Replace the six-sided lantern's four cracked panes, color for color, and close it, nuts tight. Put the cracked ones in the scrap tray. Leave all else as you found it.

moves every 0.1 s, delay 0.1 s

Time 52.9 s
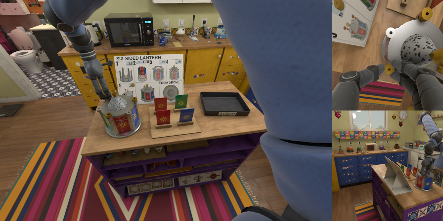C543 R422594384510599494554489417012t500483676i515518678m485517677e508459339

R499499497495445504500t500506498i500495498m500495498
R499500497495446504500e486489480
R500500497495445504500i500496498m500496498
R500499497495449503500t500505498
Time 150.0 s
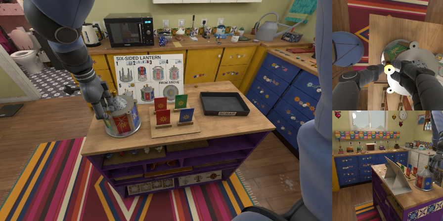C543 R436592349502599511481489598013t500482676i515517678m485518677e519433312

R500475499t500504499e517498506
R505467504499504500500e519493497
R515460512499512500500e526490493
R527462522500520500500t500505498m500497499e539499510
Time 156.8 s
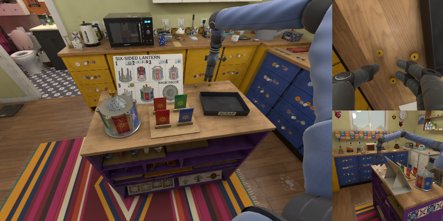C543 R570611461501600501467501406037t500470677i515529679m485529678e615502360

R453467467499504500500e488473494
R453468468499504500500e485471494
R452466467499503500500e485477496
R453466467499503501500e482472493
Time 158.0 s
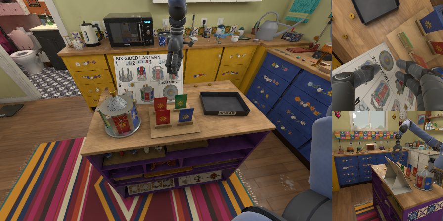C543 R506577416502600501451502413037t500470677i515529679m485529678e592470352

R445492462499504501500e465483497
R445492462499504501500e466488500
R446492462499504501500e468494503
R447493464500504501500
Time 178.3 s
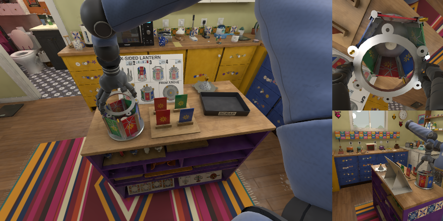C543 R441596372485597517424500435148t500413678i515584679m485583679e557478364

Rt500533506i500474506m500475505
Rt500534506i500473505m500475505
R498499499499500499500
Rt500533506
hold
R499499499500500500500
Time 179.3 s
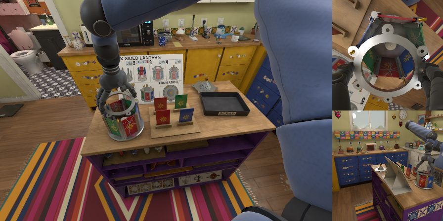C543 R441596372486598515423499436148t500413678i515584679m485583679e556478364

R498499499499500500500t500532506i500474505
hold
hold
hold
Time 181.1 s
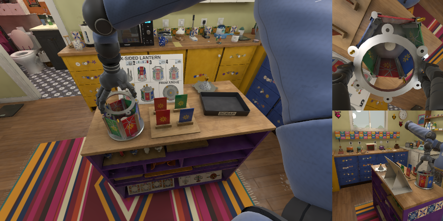C543 R441596373486598511423496436148t500413678i515584679m485583679e557480365

hold
hold
hold
R499499499499500500500
hold
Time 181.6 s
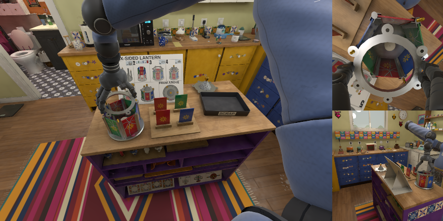C543 R441596373487599510423496436148t500413678i515584679m485583679e557480365

hold
hold
R498499499
R498499500499500500500
hold
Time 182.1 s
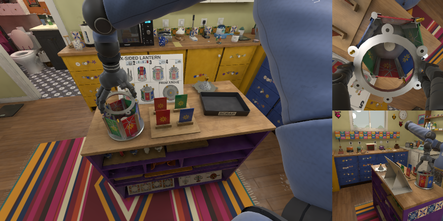C543 R441596373487599509423495436148t500413678i515584679m485583679e557480366

Rt500531505m500476504
hold
R499499499499499500500
Rt500530506i500476505m500478504
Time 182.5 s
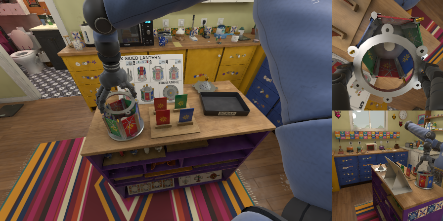C543 R441596373487599507423494436148t500413677i515584679m485582679e557481366

Rt500528506i500477505m500480504
R498499499500500499500t500527506i500478505m500481504
Rt500526506i500479505
Rt500525506m500482504
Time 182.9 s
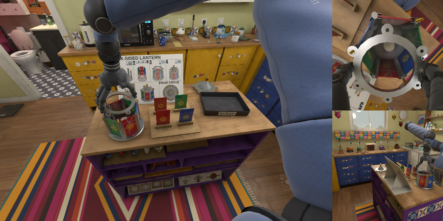C543 R441596373487599506423494436148t500413677i515584679m485582679e557481366

R499499499i500480504
Rt500525506
hold
hold
R499499499499500500500
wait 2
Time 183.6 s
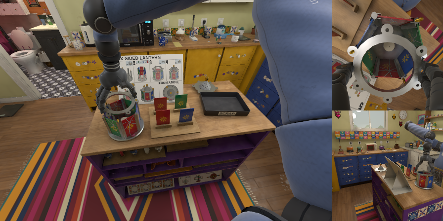C543 R441596373487599506423493436148t500412677i515584679m485582679e557481366

hold
R499499499
R499499499499500500500
Rt500524506m500483504
hold
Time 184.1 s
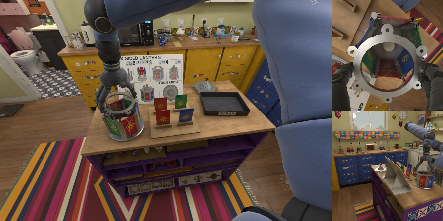C543 R441596373487599505423493437148t500412677i515584679m485582679e558482366

hold
R499499499499500499500
hold
hold
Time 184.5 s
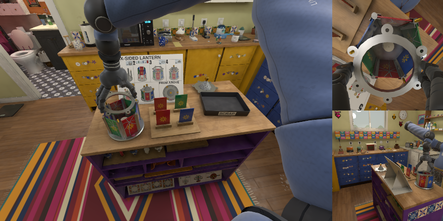C543 R441596373487599503423492437148t500412677i515583679m485582679e557482366

R499498499
R499498499499499500500
hold
R499499500
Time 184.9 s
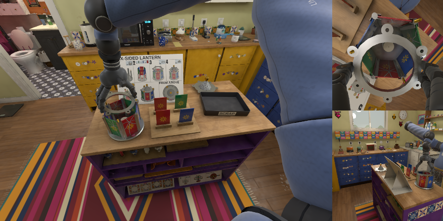C543 R441596373487599502424492436148t500412677i515583679m485582679e557482366

hold
R499499499499500500500
hold
hold
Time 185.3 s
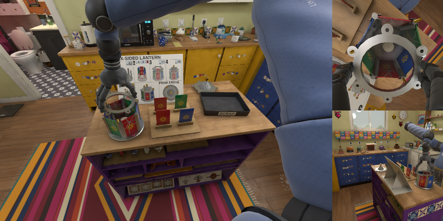C543 R441596373487599501423491436148t500412677i515584679m485582679e558482367

R499499499500500500500
hold
R499499499499500500500
hold
hold
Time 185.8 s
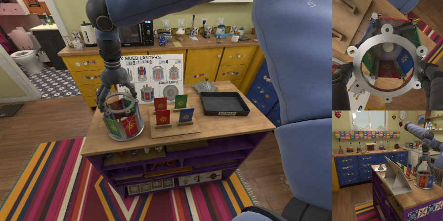C543 R441596373487599500423490437148t500412677i515584679m485582679e558483367

hold
hold
R499498499499500500500
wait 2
R499499499499500499500
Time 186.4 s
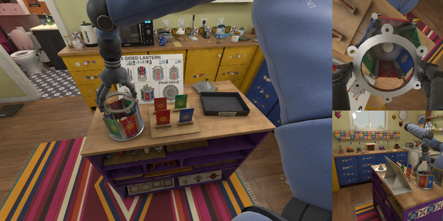C543 R441596373487599499423489437148t500412677i515583679m485582679e558483367

hold
hold
R499498499
hold
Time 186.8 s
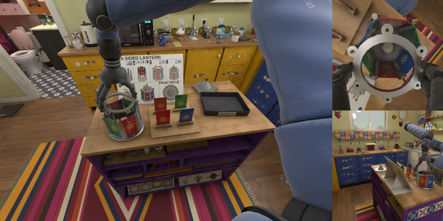C543 R441596373488599498423489437148t500412677i515583679m485582679e558483367

hold
R498497499500500498500
R498496499500500496500
R497496498501500495500e482490494
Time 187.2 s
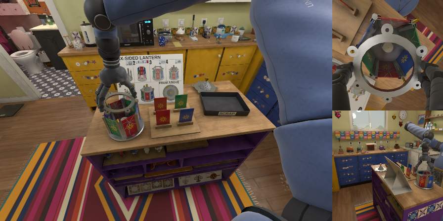C543 R440595373490600498423491437148t500412677i515583679m485582679e555482366

R497496498501500494500
R498495498501500494500
R498494499501500495500
R498493499
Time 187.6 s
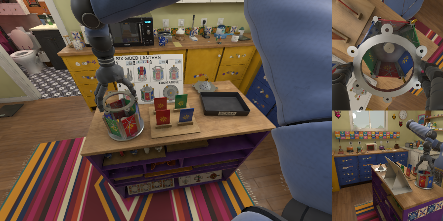C543 R440594373499600499422498437148t500412677i515583679m485582679e547477363

R499493499500500498500
R500493499
R499493498
R499495498
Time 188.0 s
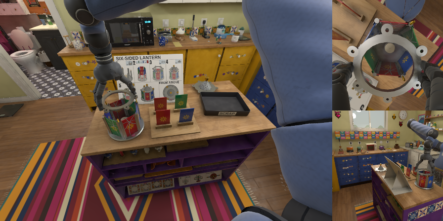C543 R440591373500600499422499437148t500412677i515583679m485582679e546476362

R499497499
hold
hold
R501490500
R506482503
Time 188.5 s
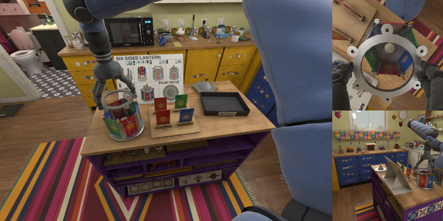C543 R440590373500600499422500437148t500412677i515583679m485582679e546475362

R520481511500502500500
R535484521500503500500e532491495
R545485529500504500500e536479486
R549482532500505500500e537480485
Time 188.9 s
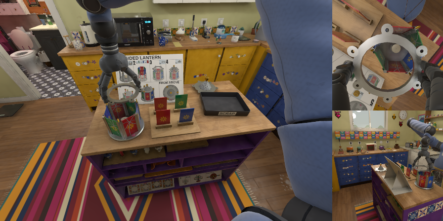C543 R452583381500600499420499440148t500412677i515583679m485582679e559468358

R550481531501504500500e539490489
R550482532501504499500e538496492
R550482532500505499500e534498492
R550482532500505499500e532497491
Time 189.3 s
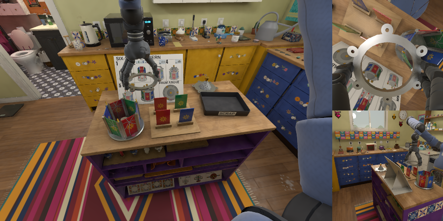C543 R474576396499600499416499445148t500412677i515583679m485582679e577465353

R550482532501504499500e529497491
R549482531501504499500e526498492
R550482531500505499500e523498492
R550482532500505499500e519498492
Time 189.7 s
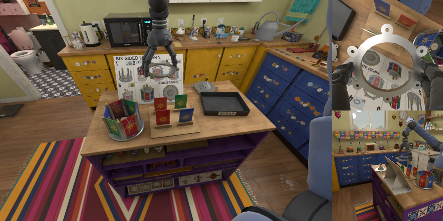C543 R497568410499600499413499451148t500412677i515583679m485582679e590463348

R549482532501504499500e516499493
R550483532501504499500e514500494
R551487532501505499500e511502497
R551490533501505499500e509504500
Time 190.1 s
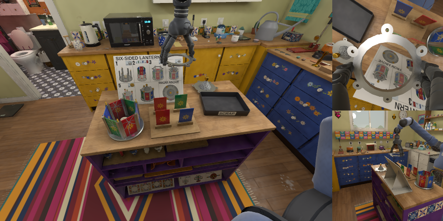C543 R520561426499600499410498457148t500412677i515583679m485582679e598463345

R551494533501505498500e507506502
R551499533501505498500e505508505
R547511530501504499500e506513508
R542523527501503499500
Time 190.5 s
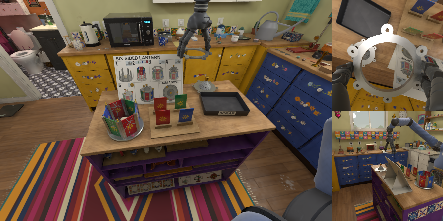C543 R543561441499600499407499464148t500412677i515583679m485582679e602466346

R535538522501503499500
R528549519501503499500
R525553517501503499500
R524552516
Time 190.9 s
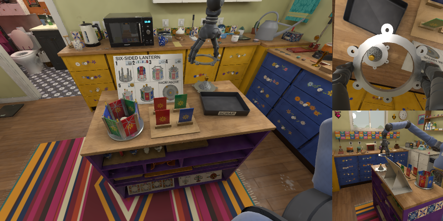C543 R559579451499600499405499468148t500412677i515583679m485582679e607479352

R523549514501502499500
R520543513
R515532509502501500500t500525505m500484503
R508520505502501500500
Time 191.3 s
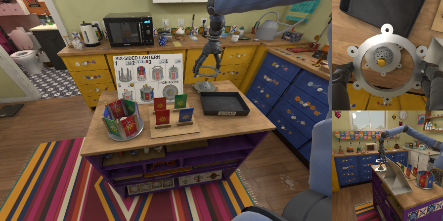C543 R569600457500600499404499471148t500412677i515583679m485582679e612490356

R503509502
hold
Rt500523506i500481505m500484504
Rt500522506m500485504
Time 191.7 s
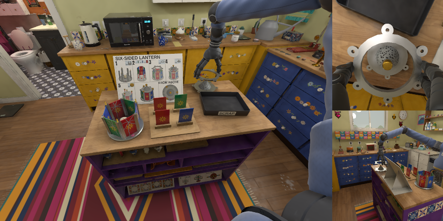C543 R571604458500600500404500472148t500413677i515584679m485583679e612492357

R499499499t500521505i500482504
R499506499t500522505i500481504
R499514498t500524506i500479505m500483504e501516508
R499523498e505525510
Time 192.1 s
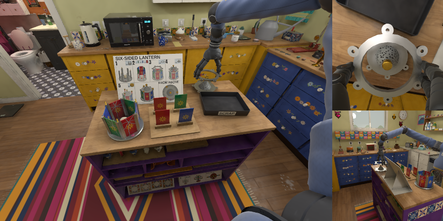C543 R571607459500600500404500471148t500413677i515584679m485583679e613495358

R500529499499501500500
R500531499
R498528499t500525506i500478505m500482504
R499520498
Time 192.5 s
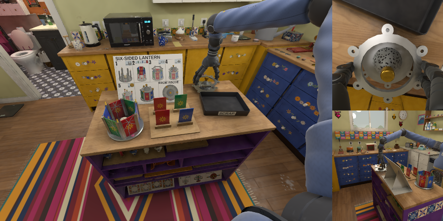C543 R571621458500600499404500472148t500413677i515584679m485583679e614504361

R499514498t500526506m500481504e501517506
R499509499e502519506
R500507499e502517505
R500504499
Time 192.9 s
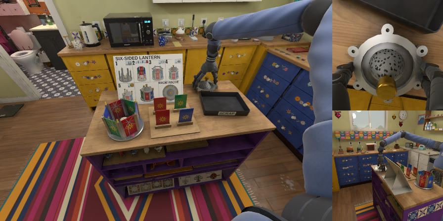C543 R571627458500600499404500472148t500413677i515584679m485583679e616510363

hold
hold
Rt500513504i500489503m500491503
Rt500501500i500500501m500500501
Rt500499500i500502500m500501500
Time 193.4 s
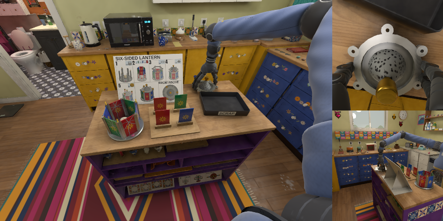C543 R571628459500600500404500472149t500412677i515585679m485584679e616510363

Rt500498500i500502500m500502500
Rt500497500i500503500m500503500
Rt500493498i500507498m500508498
Rt500494497i500507497m500508497
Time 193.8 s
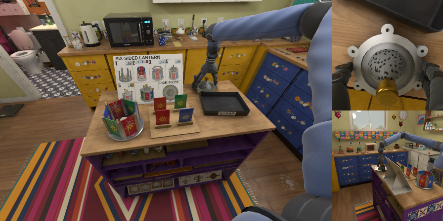C543 R571628459500600499404500472152t500408676i515589678m485588679e616510363

Rt500496498
hold
hold
hold
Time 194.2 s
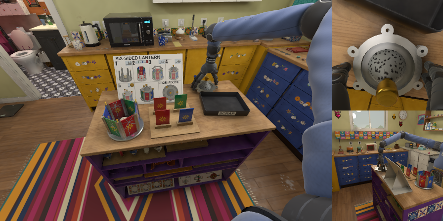C543 R571628459500600499404500472152t500403674i515595676m485595676e616510363

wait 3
R499495498
R499488498
R500481499
R500476499
R499480498
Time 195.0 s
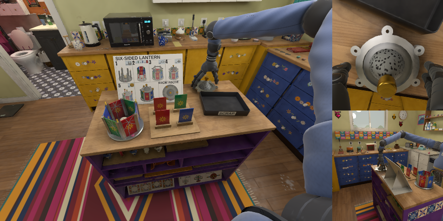C543 R571623458500600500404500472152t500403674i515595676m485595676e617507361

R499490498
R499497499
hold
hold
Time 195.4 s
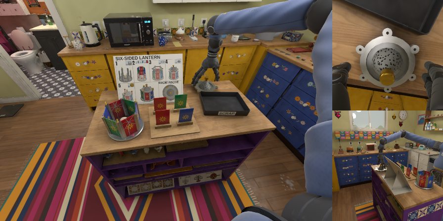C543 R571619459500600499404500472152t500403674i515595676m485595676e616506361

hold
hold
R500497498
hold
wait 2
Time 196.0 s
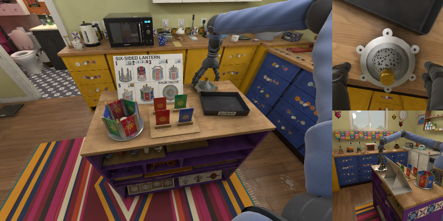C543 R571619458500600499404500472152t500403674i515595676m485595676e617506361

R492477493t500512503i500493503m500493503
R484456486t500517503i500488503m500487503
R478444481500501500500t500515502i500489502m500488502e494473492
R476443479t500510500i500488500m500488500e491471492
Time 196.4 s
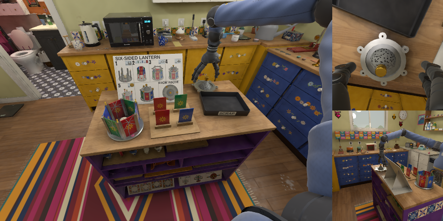C543 R565604453500600500404500473143t500419677i515584678m485583679e617498357

R474443479i500489500m500490500e490473492
R472446477499501500500t500504500i500489500m500489500e488472492
R466455472499502500500t500503500i500489500m500489500e482461487
R459465466t500505500i500489500m500489500e479458485
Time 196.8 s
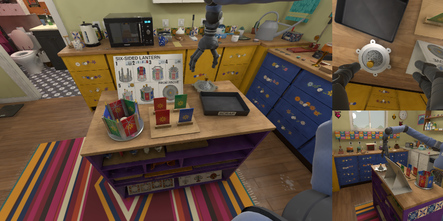C543 R553582443500600500403500475122t500425677i515570678m485570679e613482351

R454480461499502500500t500507500i500489500m500489500e486475491
R450494458499502500500t500508500i500489500m500489500e492492498
R451504458499502500500t500508500i500489500m500489500e493500503
R451506459t500509500i500488500m500489500e491501505
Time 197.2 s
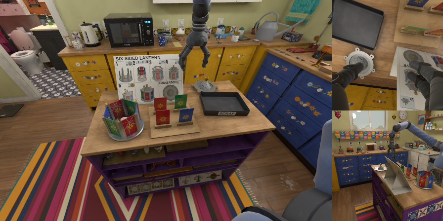C543 R532577426501600500402501478100t500434677i515556678m485556678e609474348

R450505458499502501500t500509500i500488500m500489500e489501507
R449505458t500509500i500488500m500488500e483494504
R449506457499502501500t500509500i500488500m500488500e477487501
R449505457t500509500i500488500m500488500e476492504
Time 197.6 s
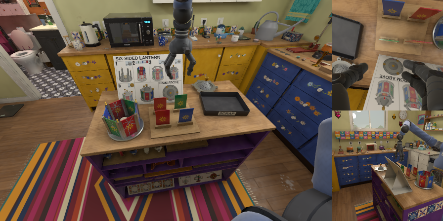C543 R511581408501600500402501481074t500445677i515542678m485542678e600470349

R450505458500502501500t500511500i500488500m500487500e477499508
R450506458t500511500i500487500m500487500e476502510
R449506458499502501500t500512500i500488500m500488500e472502511
R449506458499502501500t500512500i500494500m500494500e469502511
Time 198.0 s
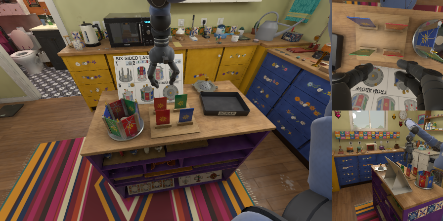C543 R489583390501600500401501484045t500459677i515527678m485527679e588468352

R450506458499502501500t500513500i500496500m500496500e467502511
R451506458499502501500t500513500e466503510
R454507462499502501500t500504499i500495499m500496499e466505510
R462509468t500510496i500490497m500490497e469507509
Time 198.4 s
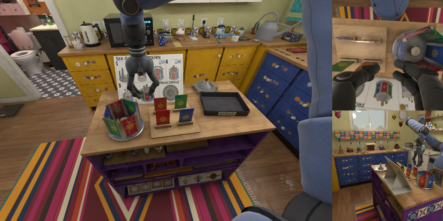C543 R468587372501600500401501487027t500473677i515522678m485522678e572467356

R477514480t500503500i500501500m500500499e482510509
R491517492t500502501i500503501m500503501
R498511498
hold
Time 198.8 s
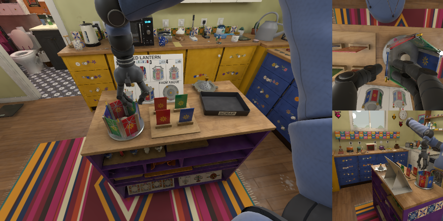C543 R462593367501600499401500487023t500476677i515522678m485522678e566471359

Ri500501500m500501500
hold
hold
hold
R500500500
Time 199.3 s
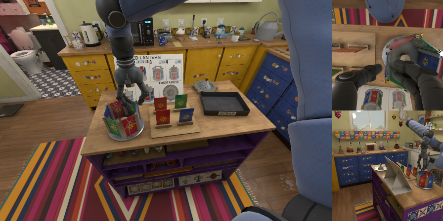C543 R462593367500600499401500487024t500476677i515522678m485522678e566471359

hold
R499499500
hold
hold
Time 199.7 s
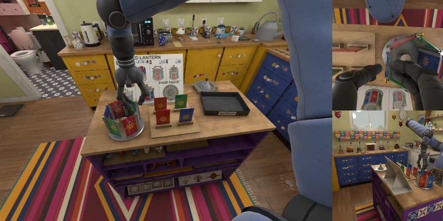C543 R462593367500600499401500487024t500476677i515522678m485522678e566471359

hold
R499505499t500502499i500498499m500498499
R499512499501501500500t500506498i500496499m500495499
R500518499t500502500i500498500m500498500
